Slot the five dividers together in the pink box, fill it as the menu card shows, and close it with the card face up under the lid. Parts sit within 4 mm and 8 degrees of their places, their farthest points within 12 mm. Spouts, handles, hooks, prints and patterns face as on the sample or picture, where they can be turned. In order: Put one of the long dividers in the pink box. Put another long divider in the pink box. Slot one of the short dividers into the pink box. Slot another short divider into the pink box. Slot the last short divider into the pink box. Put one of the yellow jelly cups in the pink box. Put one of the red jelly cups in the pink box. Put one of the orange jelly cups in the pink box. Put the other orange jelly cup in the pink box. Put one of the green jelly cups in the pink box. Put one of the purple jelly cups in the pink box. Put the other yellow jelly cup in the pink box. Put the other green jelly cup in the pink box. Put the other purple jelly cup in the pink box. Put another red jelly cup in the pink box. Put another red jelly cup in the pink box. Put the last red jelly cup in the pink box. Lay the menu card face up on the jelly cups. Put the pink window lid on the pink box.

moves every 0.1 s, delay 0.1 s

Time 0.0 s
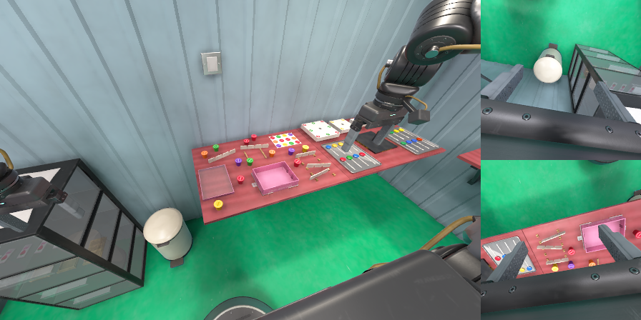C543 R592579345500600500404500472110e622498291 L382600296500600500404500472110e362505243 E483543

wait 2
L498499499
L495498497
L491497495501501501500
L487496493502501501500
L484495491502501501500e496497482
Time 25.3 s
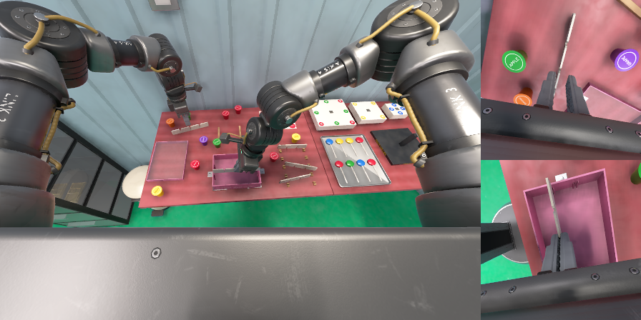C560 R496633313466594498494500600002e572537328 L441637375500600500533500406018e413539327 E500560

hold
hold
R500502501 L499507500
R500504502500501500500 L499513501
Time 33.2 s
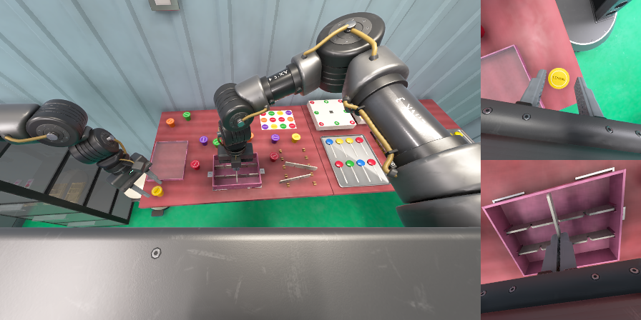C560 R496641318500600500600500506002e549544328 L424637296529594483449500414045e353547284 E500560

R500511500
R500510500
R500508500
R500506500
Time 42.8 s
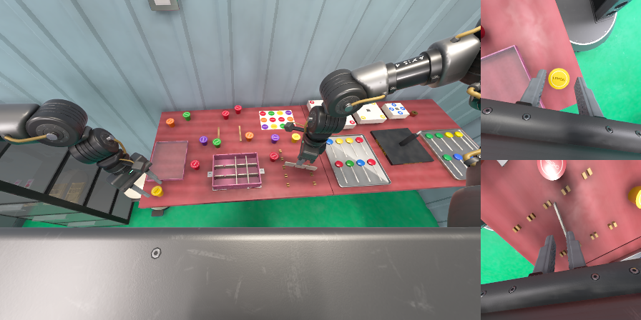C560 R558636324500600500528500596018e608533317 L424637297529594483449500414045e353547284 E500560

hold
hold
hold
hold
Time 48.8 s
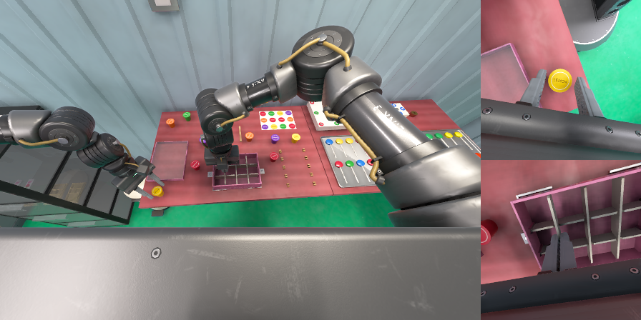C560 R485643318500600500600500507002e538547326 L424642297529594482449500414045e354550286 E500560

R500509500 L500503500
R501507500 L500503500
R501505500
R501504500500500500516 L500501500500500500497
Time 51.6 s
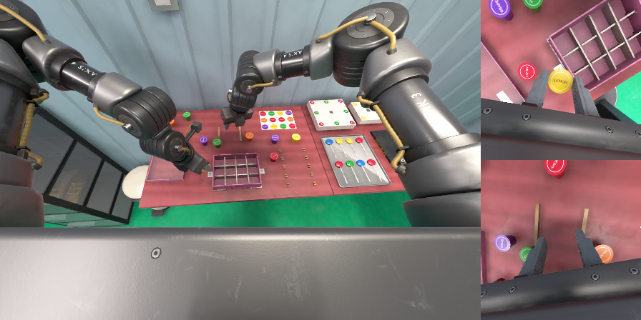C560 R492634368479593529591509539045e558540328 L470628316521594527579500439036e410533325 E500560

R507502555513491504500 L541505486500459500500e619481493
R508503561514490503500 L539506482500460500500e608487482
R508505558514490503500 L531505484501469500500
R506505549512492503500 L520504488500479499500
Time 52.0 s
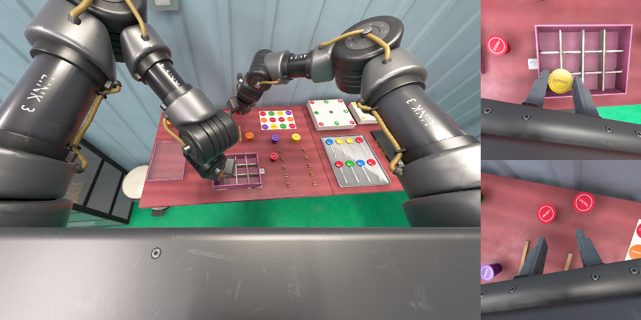C560 R494634390470587540586505552045e560546329 L485630311504594534599500488036e455525324 E500560

R503504534509495502500 L508502494500490499500
R500503521506497501500
R499502509
hold
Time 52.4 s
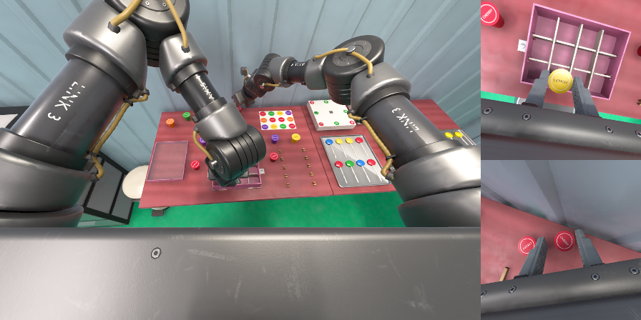C560 R497636405465580548581500559045e559552329 L491631308498594535600500507036e467526320 E500560

hold
hold
hold
hold
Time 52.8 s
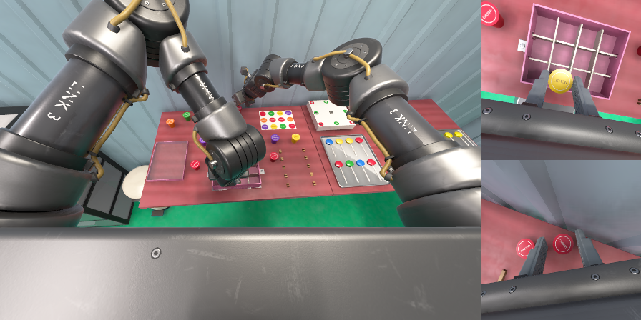C560 R497636406464580549581500559045e558553329 L491631308498594535600500507036e467526321 E500560

hold
R499500499
hold
hold
R499500500
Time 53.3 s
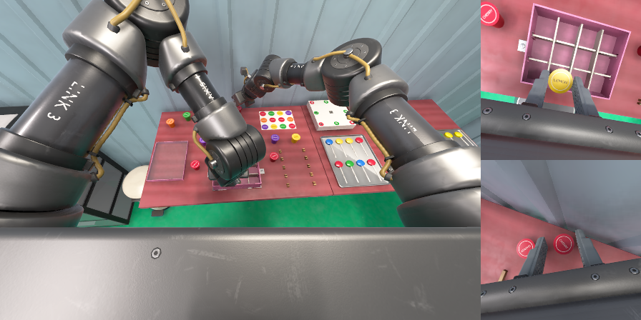C560 R496636406464580549581500559045e558553329 L491631308498594534600500507036e467526321 E500560

hold
R500500500500500500494
R500501500
R500504500
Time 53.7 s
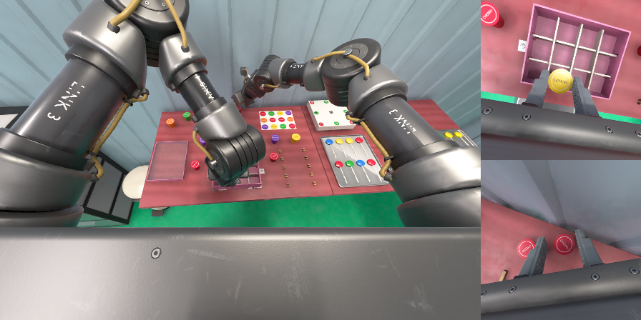C560 R496636406464580549581500559045e558553329 L491631308498594534600500507036e467526321 E500560

R500506500
R500507500500500500506
hold
R500502499
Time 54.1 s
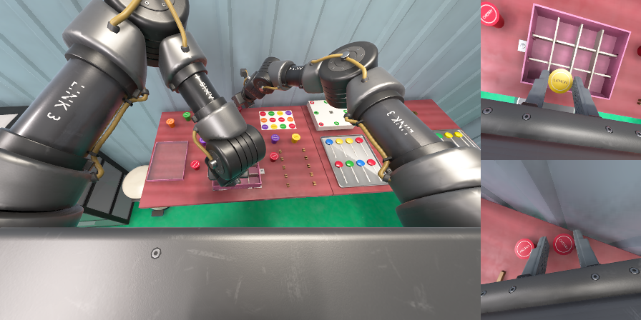C560 R496638406464580549581500559039e558555329 L491631308498594534600500507036e467526321 E500560

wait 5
R500499500
hold
hold
hold
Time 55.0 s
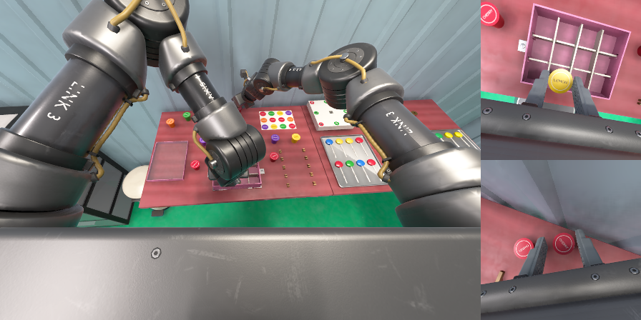C560 R496639406464580549581500559045e558555329 L491631308498594534600500507036e467526321 E500560

R501504501500501500500 L500509499
R501508501 L500518499
R500510500500501500500 L500523499
R500508501 L500521500
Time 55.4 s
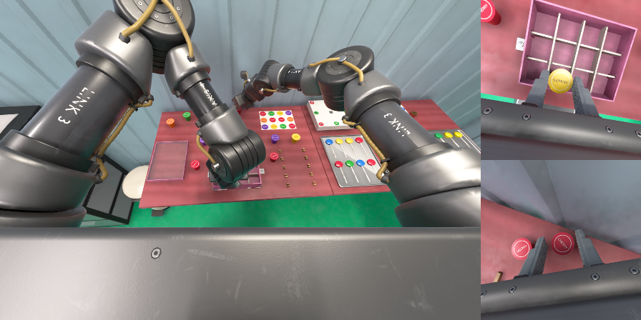C560 R496640406464580549581500558045e557556329 L491636308498594534600500507036e468529321 E500560

R500507500 L500517500
R500505499500500500497 L500512500500500500505
R500503499500500500496 L500506500
hold
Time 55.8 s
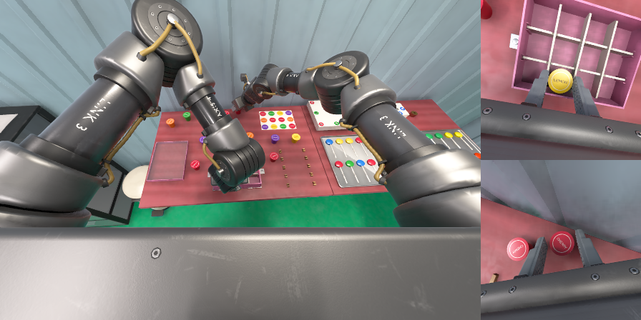C560 R496643406465580549581500558041e557558329 L491642308498594534600500507041e469536322 E500560

R500500500500500500497
R500499500 L500500499
R500499500500500500497
R500498500
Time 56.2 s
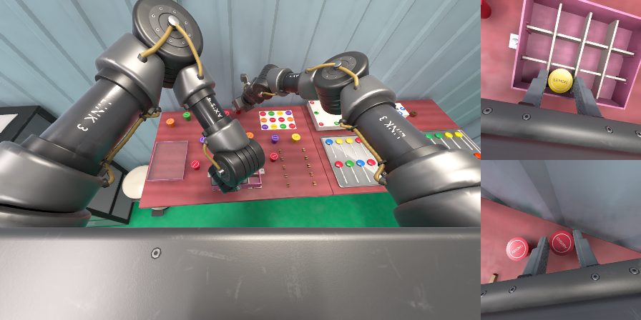C560 R496643406465580549581500558036e556559329 L491642308498594534600500507041e469537322 E500560

R500493500 L500497500
R500486500 L499494501
R501477497 L495490505499501501500
R501472492500499500500 L489487511499503501504
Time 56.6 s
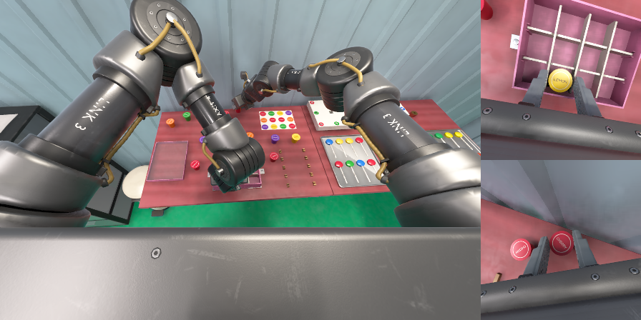C560 R496640406465580549581500558036e557557329 L490641308498594534600500506041e468536322 E500560

R500471482500497500500 L479486521497506502500
R500476469500495500500e525469500 L469488530496509502500
R501484454500492500500e530470498 L461491540494512503500e419488511
R502490443500490500500 L455493545494514503500e414491504
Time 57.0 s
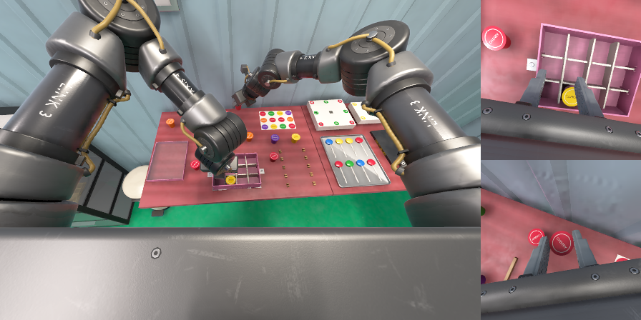C560 R497629397463579548579500562036e564546329 L481636317498595530600503497045e452531326 E500560

R503494435499489500500 L453495547493514504500
R503496432499489500500 L453496547493515503500
R502497431499489500500 L453497548493515503500
R502500431499488500500e520490495 L452499548494515503500e441507488
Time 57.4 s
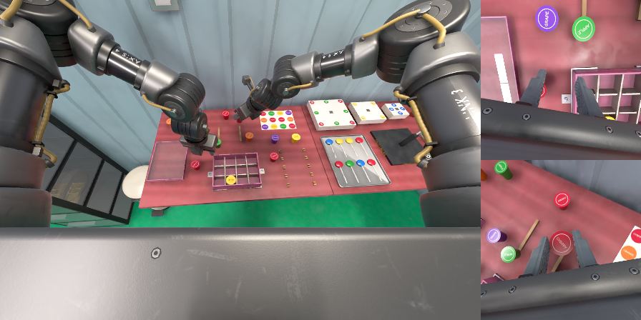C560 R498627372456579542569500572036e577537328 L463634336499598521597506478045e420528326 E500560

R502502431500488500500e516492496 L452500548494515502500e455512489
R503504431500488500500 L453501547494515502500e468509491
R503505432499489500500 L454502547494515502500
R504506433499489500500 L454503547494516502500e487512497
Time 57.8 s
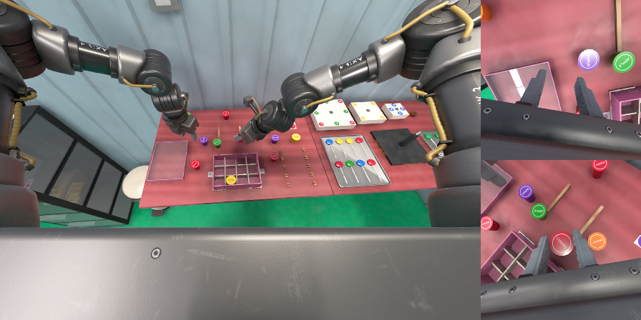C560 R499627346450579535557499582036e584535326 L445634355499599513591506459045e402531322 E500560

R503506440499490500500 L454504547494516501500e492518500
R502507449500491500500 L453505547494515501500e503523505
R500505465500494500500 L457506542495513501500e513520508
R501504478499496500500 L466505535496511500500e518520509
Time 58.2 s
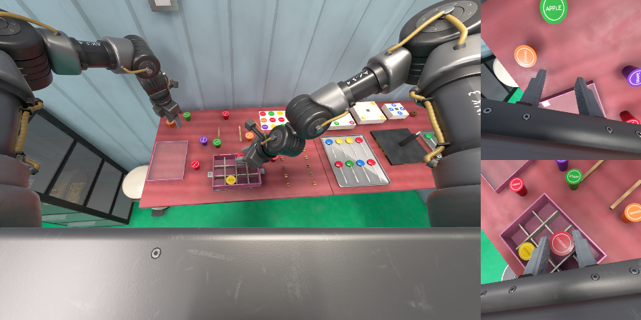C560 R500629323446579529546499589036e586537326 L427636373500600504580503441045e399537322 E500560

R501501489 L477503526497509500500e520516509
R501501496 L485502516e516514506
L493501508500503501500
hold
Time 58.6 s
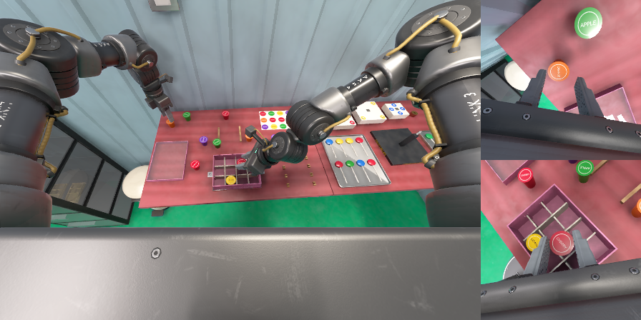C560 R500630319446580527544500590036e585539326 L418637382500600500574500433045e405544325 E500560

hold
hold
hold
R500510500 L500505500
R500519500 L500511500
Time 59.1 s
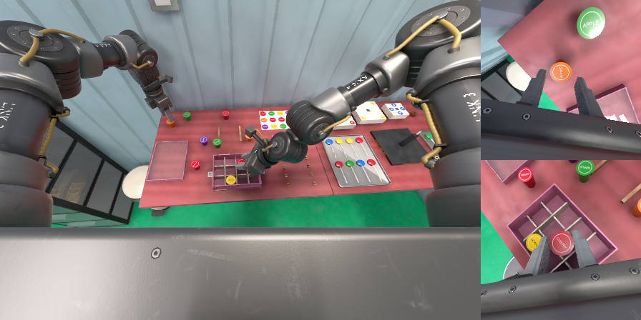C560 R500630319446580526544500590036e586539326 L417637382500600500574500432045e406545325 E500560

R500524500e506531501 L500514500
R501522501e511534499 L500513500
R501517500e510528498 L500509500
R501513499500500500505e505520497 L500508499500500500497
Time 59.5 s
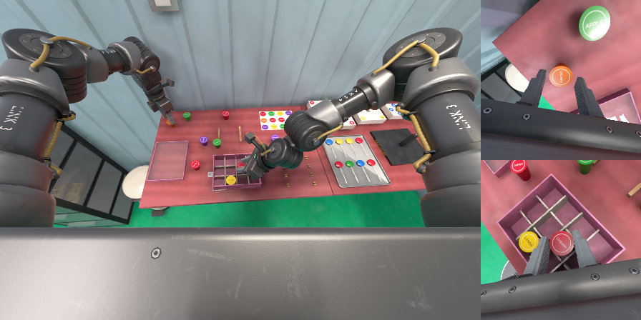C560 R500638320446580526544500590036e588549326 L417642382500600500574500432045e407548326 E500560

L500503500500500500496
R500503500
L500499500500500500497
hold
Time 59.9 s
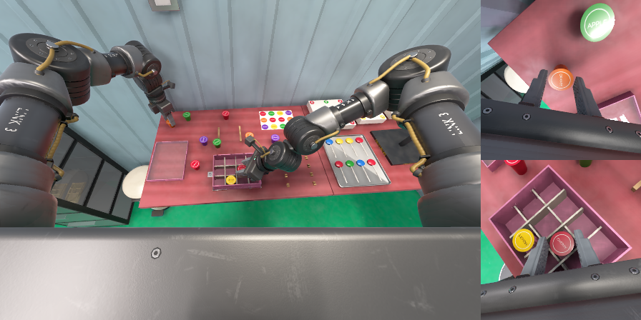C560 R500641320446580526544500590041e589554326 L417644382500600500574500432041e407549326 E500560

R500500499 L501499500500500500497
L500499500
R500497500 L500494500
R500494501 L500487500
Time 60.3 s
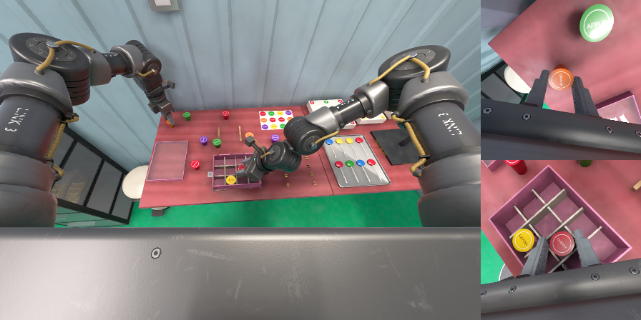C560 R500641319446580526544500590041e589554326 L417644382500600500573500432036e407549326 E500560

R501488506497504499500 L503477498500498500500
R503485512492510498504 L506473494500494500500
R505484524485518495500 L513473485500486500500
R507487534479526493500 L522478476500478500500
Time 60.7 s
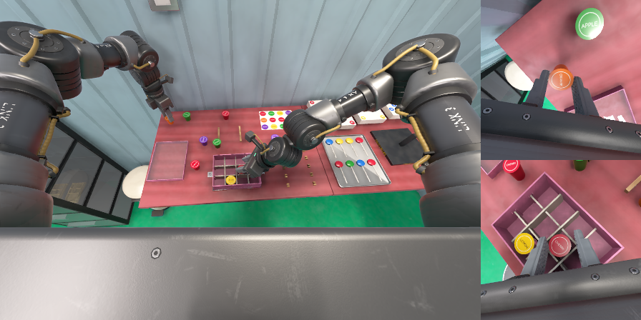C560 R500638322448581526549504587041e587548326 L418636382500600500576500435036e405544325 E500560

R510491545475535490500 L533483465500468500500
R512496549474541488500 L541489458500460500500e485491493
R514501553475545486500 L547493452500455500500e490493495
R514504551479545484500 L548496450500453499500e501491499
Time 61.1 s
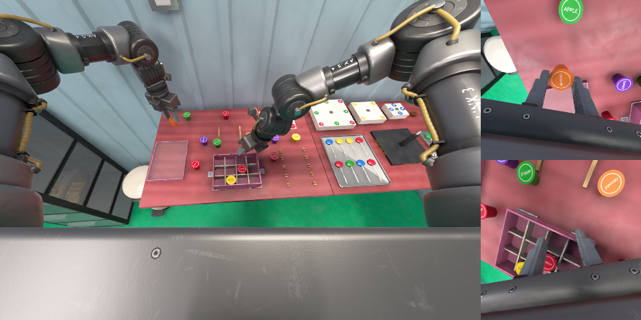C560 R504634338468593516582519554045e579535327 L430629369499600501595501469036e398539322 E500560

R512506547483542484500 L549498448499452499500e509489502
R509507539488536486500 L548499449499452499500e516490505
R507507527493527489500 L549501448499452500500e522494508
R505505517496517492500 L550503448499452500500e529497510
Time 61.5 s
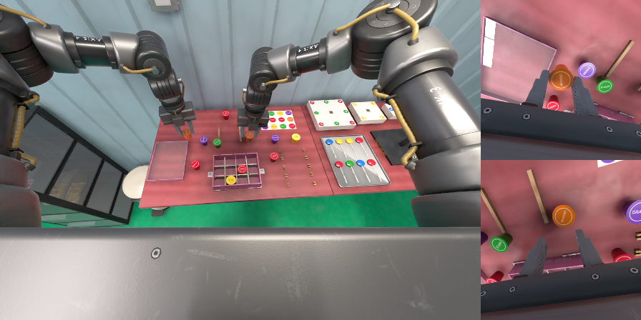C560 R509636356493600503600507497045e562537328 L449628350500600501595500532036e400535322 E500560

R502502508499508496500 L550505449499453499500e535502511
R501501503 L549506450499453499500e538505511
R501501500 L543507454499457500500e538510511
L537506460499463500500e540504508
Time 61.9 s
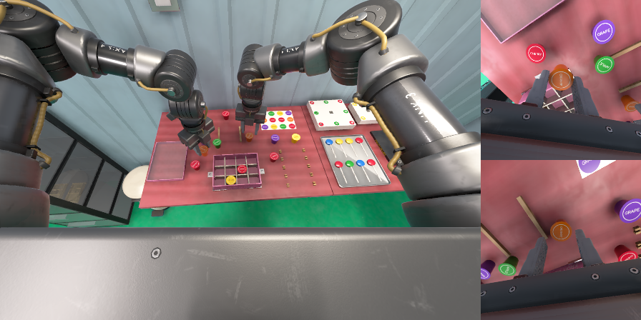C560 R510637361500600500598500481045e554539328 L467630330500600501557499582036e412535326 E500560

L527504472500474500500e532497505
L516504482500483500500e522494502
L507501492500491500500
hold
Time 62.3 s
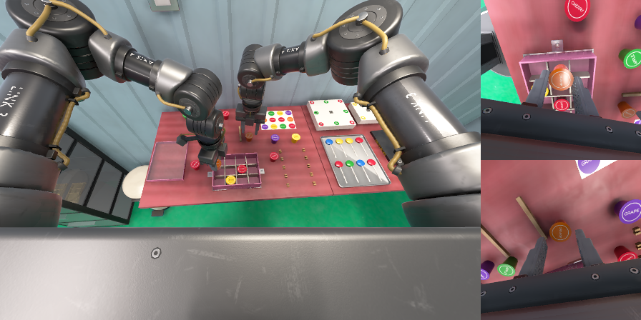C560 R510637361500600500598500482045e554539328 L478631318500600501522500598036e425535328 E500560

hold
hold
hold
R500506500 L501510500
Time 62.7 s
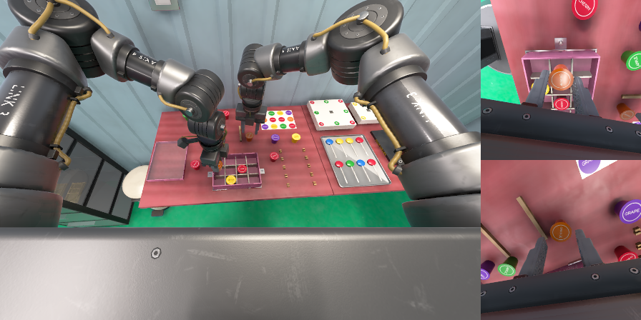C560 R510637361500600500598500482045e555539328 L479631317500600500519500598036e426535328 E500560

R500512500 L501520500
R500515500 L501525500
R500512501 L500522501
R500509500 L500517500
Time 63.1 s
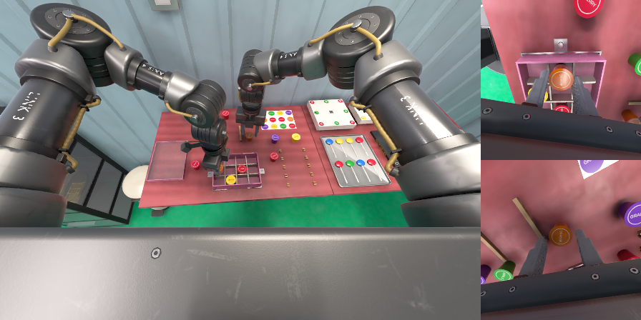C560 R510641361500600500598500482045e554541328 L479638317500600500519500598036e427540329 E500560

R500507499500500500497 L500512500500500500505
R500503499500500500496 L500506499
R500501500
R500500500500500500497
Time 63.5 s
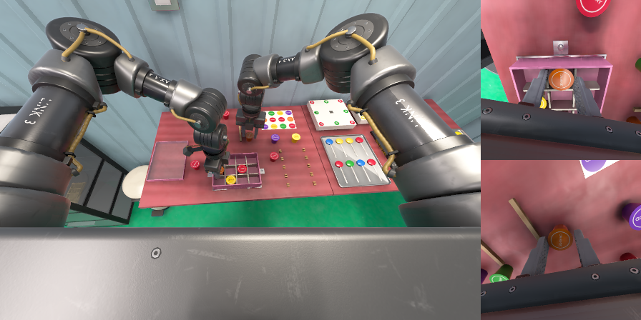C560 R510644361500600500598500482041e553544329 L479643317500600500519500598041e428545329 E500560

R500500500
R500500500500500500497
R500499500 L500499500
R500493500 L500497500
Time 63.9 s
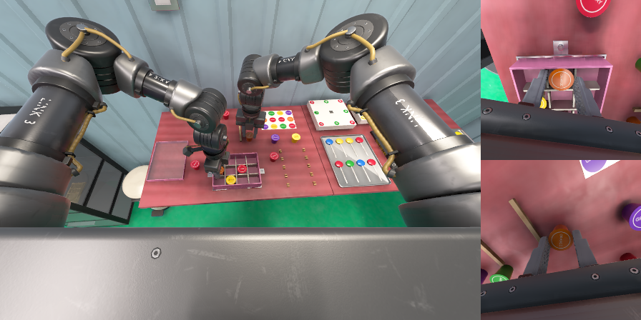C560 R510644361500600500598500482036e553544329 L479643317500600500519500598041e428545329 E500560

R500486499 L499494502
R500478498500497500500 L496489507501504500500
R500473495500493500500e503477498 L491485515502510499504
R501473489500484500500e506472497 L482484530504520499500
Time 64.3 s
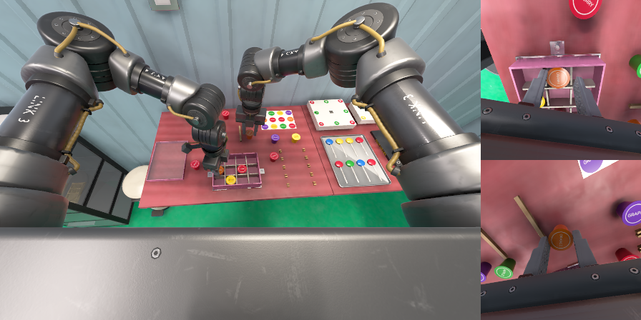C560 R510638360500600500599500484036e554540328 L478640319500600501522499597041e427543329 E500560

R501476482500474500500e508471496 L474485544506528499500
R501484473500463500500e509474496 L468489554507534500500
R502490468499454500500 L465492560508538501500
R503495464499448500500 L463495563509541502500e470491491
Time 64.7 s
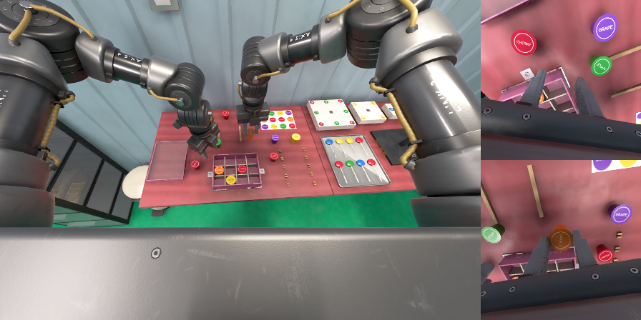C560 R510630352500600500597500523036e557530327 L468635337502600508558492581045e415537327 E500560

R503497463500446500500 L463497564510541503500e473493491
R502499462500446500500 L463499565511541504500e478495492
R502500462499446500500 L463501564511541504500
R502503462499445500500 L463503565512541506500e484511496
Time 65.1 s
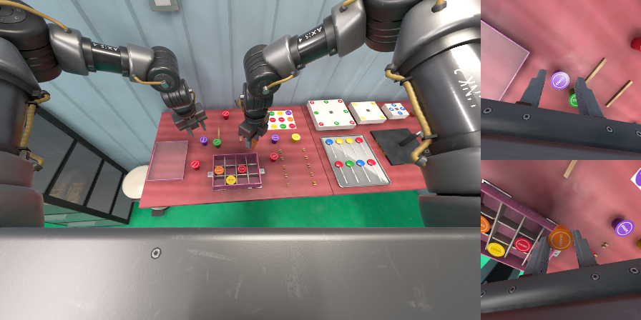C560 R511629338500600500557500582036e559522325 L454634362506598518592487537045e405534324 E500560

R502504463500447500500 L463505563512539507500e489513498
R502505466500451500500 L466506558511536508500e494517500
R502505471500459500500 L471506550510531507500e499517502
R501504480499471500500 L480505536507523505500
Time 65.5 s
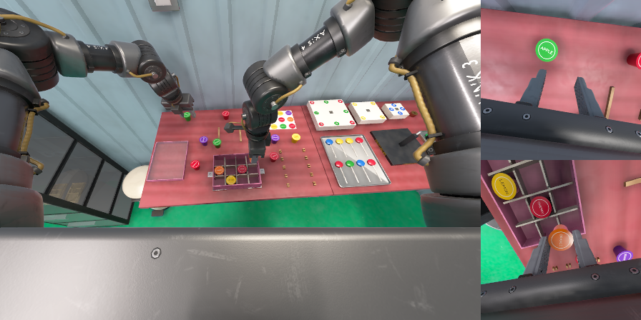C560 R512630324500600501491499600036e557517323 L440636386509595528599495486045e401538323 E500560

R501503487499481500500 L488504523505515504500
R500502494499491500500 L496502511503507502500
R500501497500497500500
hold
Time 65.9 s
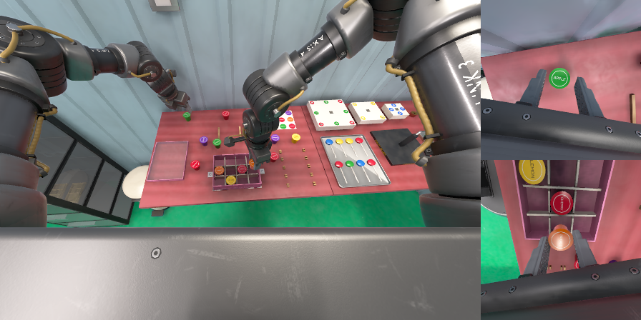C560 R512632319500600500467500595036e555517323 L435637394511594532595500468045e401542324 E500560

hold
hold
R501509501e502512504 L500506500
R501519501e503524508 L500512499
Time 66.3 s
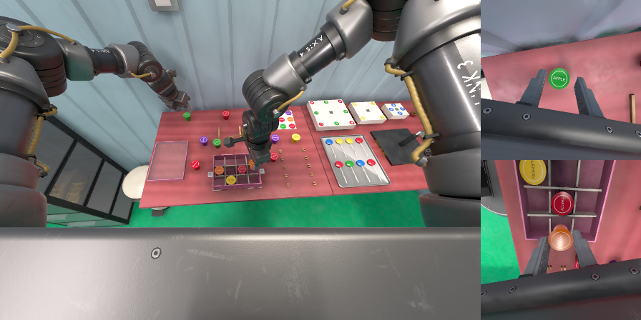C560 R512632319500600500468500595036e555517323 L435637394511594532595500468045e401542324 E500560

R500524501e502529509 L500515499e498515499
R500522501 L500513500e497514500
R500517500 L500510500e498513500
R500512499500500500505e502515504 L500507500500500500497e501506499
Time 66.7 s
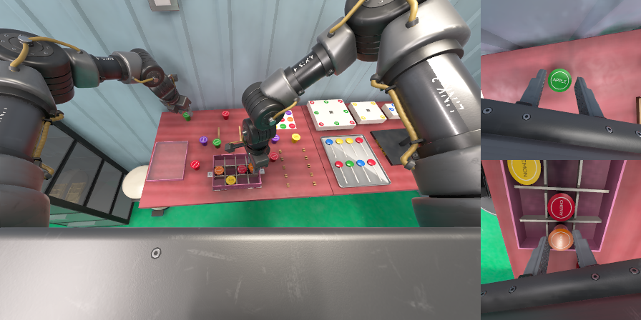C560 R512641319500600500468500595036e555526326 L435642394511594532595500468045e401547323 E500560

R500506499 L500504499500500500496
hold
L501500500500500500497
L500500500
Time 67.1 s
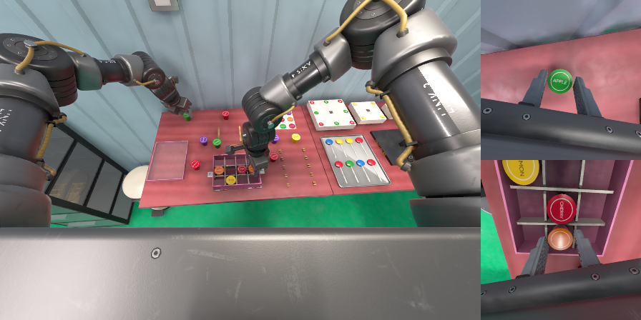C560 R512643320500600500468500595041e556530327 L435644394511594532595500468038e401548324 E500560

L500499500500500500497
hold
R500498500 L500493500
R501494500 L501487499
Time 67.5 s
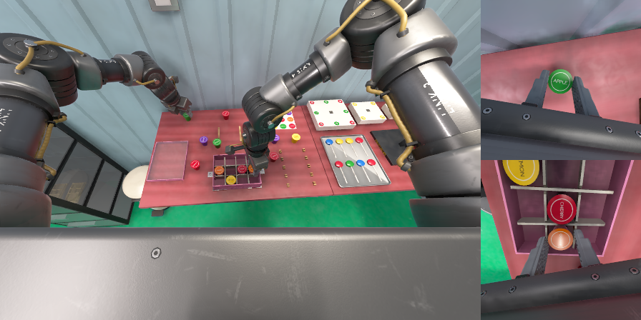C560 R512643319500600500468500595041e556530327 L435644394511594532595500468036e401548324 E500560

R506488504500505500500 L502477497
R512485509500513500505 L506472493500499500500
R523484518500524500500 L515471483500497500500
R533485526500534500500 L526475471500495500500
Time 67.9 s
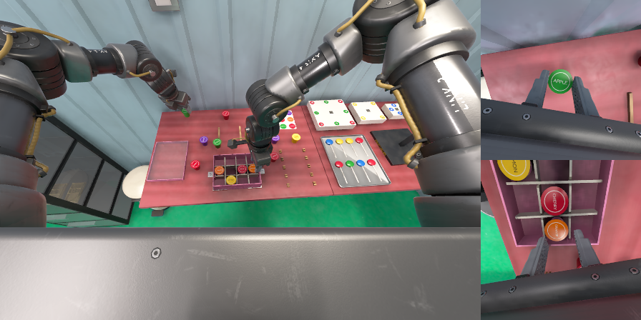C560 R515638322500600500478500598046e559527327 L437635392510594533595500469036e400543323 E500560

R543488534500544500500 L536483458500493500500
R548492538500550500500 L544488450500491500500
R551496541500553500500e552511495 L548494444500490500500e518489505
R551499541500554500500e548516494 L549496443499490500500e529490509
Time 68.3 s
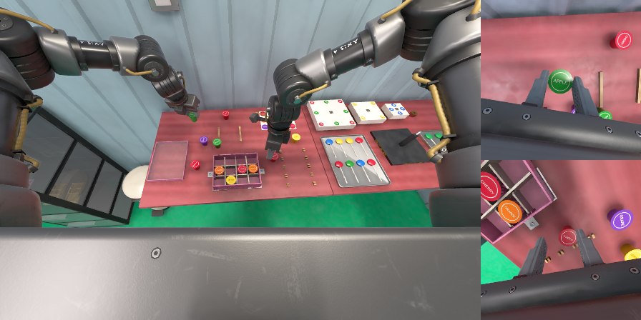C560 R532634335500600500537501593046e577526325 L451628376507594534598500479036e399537322 E500560

R551503541500554499500 L549500442499490500500e538492511
R550505539500552499500 L549501443499490500500
R545506536501547499500 L549504443500490500500
R538507530501540500500 L548505444500490500500
